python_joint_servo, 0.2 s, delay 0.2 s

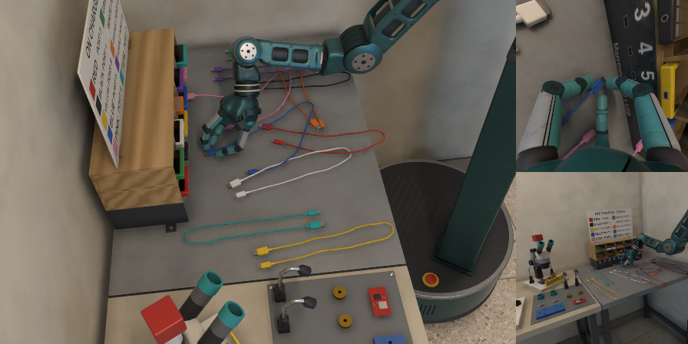R joints -34 29 74 39 -96 33, 485 405 24, 39 57 -73, 92 -19 35, 25, tips 0 -23 152, 14 8 153, -20 12 153. Torso joints 593. Base. Camera -121 1105 1058, 35 -51 -78, -86 -50 -6
arm.servo_j([-0.602, 0.513, 1.295, 0.679, -1.681, 0.569])
arm.gripper.move(0.025)
arm.move_thumb(0.000, -0.023, 0.152)
arm.move_index(0.014, 0.008, 0.153)
arm.move_middle(-0.020, 0.012, 0.153)
torso.move(0.593)
base.move(0.000, 0.000, 0.000)

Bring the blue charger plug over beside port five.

arm.servo_j([-0.604, 0.515, 1.282, 0.678, -1.671, 0.562])
arm.gripper.move(0.027)
arm.move_thumb(0.000, -0.026, 0.153)
arm.move_middle(-0.019, 0.011, 0.153)
